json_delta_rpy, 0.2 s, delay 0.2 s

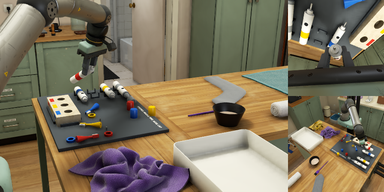R 462 552 140, -17 28 -95, -84 -54 0, 26. Base. Camera 142 -773 524, 36 87 -34, 92 -38 0

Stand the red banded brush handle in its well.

{"arm": {"position": {"x": -11.8, "y": -2.3, "z": 11.1}, "rotation": {"roll": -4.2, "pitch": -3.8, "yaw": 6.0}, "grip": 0.01}}
